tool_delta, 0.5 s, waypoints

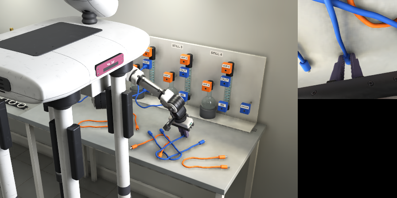R 182 984 1602, 25 91 32, -78 0 62, 15. Base. Camera 999, 0 44 90, 100 -1 0

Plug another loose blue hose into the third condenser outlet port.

R495499481500501499485 B500500500
